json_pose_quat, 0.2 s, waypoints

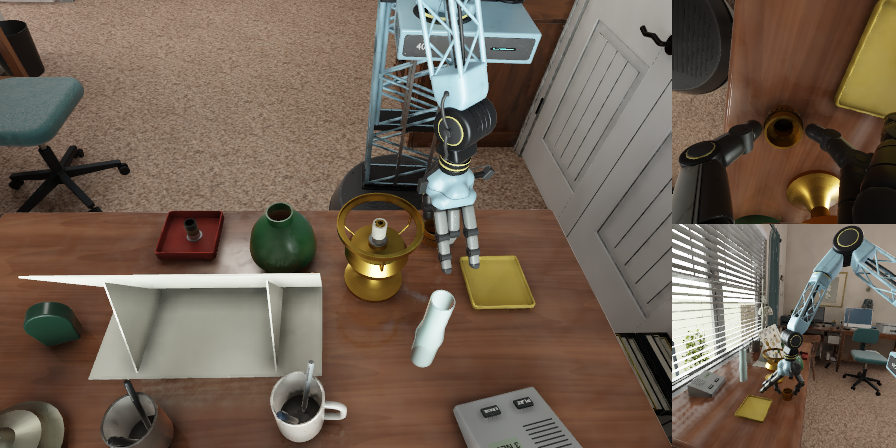R 602 -34 43, 1 0 -100, 96 28 1, 58, tips 0 -42 176, 30 125 157, 0 40 178, -30 122 159. Camera 1240 -246 754, -66 -2 -75, -4 100 1
{"arm": {"position": [0.602, -0.034, 0.043], "rotation": [0.001, 0.600, 0.800, 0.004], "gripper": 0.058, "thumb": [0.000, -0.042, 0.176], "index": [0.030, 0.125, 0.157], "middle": [0.000, 0.040, 0.178], "ring": [-0.030, 0.122, 0.159]}}

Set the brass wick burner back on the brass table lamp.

{"arm": {"position": [0.601, -0.034, 0.043], "rotation": [0.002, 0.601, 0.800, 0.004], "gripper": 0.059, "thumb": [0.000, -0.043, 0.176], "ring": [-0.030, 0.126, 0.156]}}
